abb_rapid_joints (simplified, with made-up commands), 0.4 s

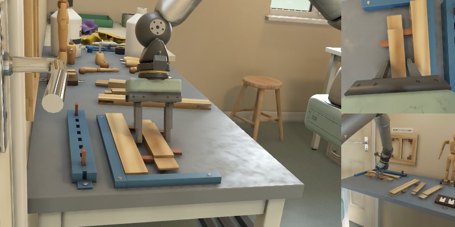R joints 19 48 27 94 1 41 90, 599 82 797, 0 35 -94, 100 0 0, 50. Torso joints 456. Camera 799 856 1121, -27 -91 -32, -96 26 9
MoveAbsJ [18.6,47.7,27.3,94.3,0.5,41.0,90.0], v10, fine, tool0;
g_MoveTo 49.7;
Set_torso [456.0];

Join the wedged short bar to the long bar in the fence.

MoveAbsJ [18.5,47.7,27.3,94.3,0.6,41.1,90.0], v10, fine, tool0;
g_MoveTo 42.7;
